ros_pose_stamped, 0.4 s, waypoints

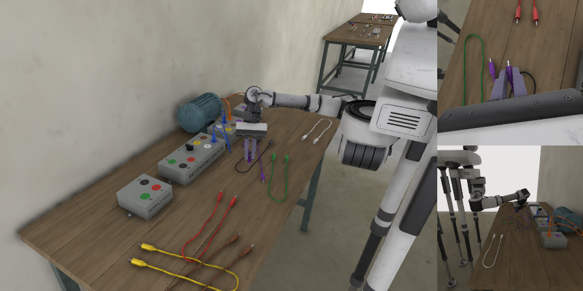R 588 -71 69, -25 56 -79, 90 43 1, 12. Base. Camera 232 741 646, 44 -73 -52, -86 -52 0
pose: {position: {x: 0.5881, y: -0.0710, z: 0.0688}, orientation: {x: -0.506, y: -0.800, z: -0.176, w: 0.270}}
gripper: {position: 0.0122}
base: {forward: 0.0000, left: 0.0000, turn_left: 0.000}

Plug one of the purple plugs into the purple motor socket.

pose: {position: {x: 0.6399, y: -0.1458, z: 0.1516}, orientation: {x: -0.484, y: -0.869, z: -0.054, w: 0.089}}
gripper: {position: 0.0002}
